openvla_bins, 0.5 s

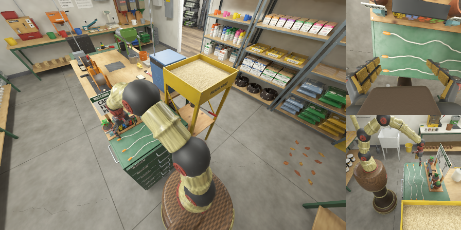R -344 117 888, 1 66 75, 66 -57 49, 132. Base. Camera 906, 0 -65 -76

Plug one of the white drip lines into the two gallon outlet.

114 132 136 128 98 93 171 128 128 128
